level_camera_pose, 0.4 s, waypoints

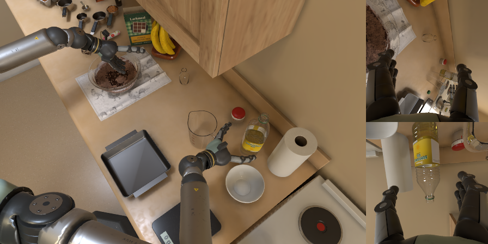R 185 847 396, 75 39 54, -58 0 81, 125, tips 0 -72 145, 23 70 147, 0 70 147, -23 70 147. L -235 809 774, 72 67 18, 69 -72 -7, 126, tips 0 76 145, 23 -74 147, 0 -74 147, -23 -74 147. Camera 1044, -2 87 50, 100 2 0
R546712349575539554442500581125t500500500i500500500m500500500r500500500 L441702443572567518569428493126t500500500i500500500m500500500r500500500

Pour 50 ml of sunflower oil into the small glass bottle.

R546711349575539554442500581125
